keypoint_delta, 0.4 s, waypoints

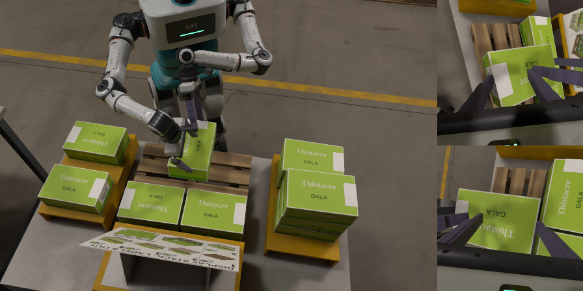R -89 1054 694, 30 93 20, -11 25 -96, 128. L -71 1050 833, 16 83 -54, -20 -51 -84, 81. Base. Camera 2068, 1 82 57, 100 -1 0

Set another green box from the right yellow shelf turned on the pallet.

R504556515497490505504502518 L500554500501489496497494482 B500500500
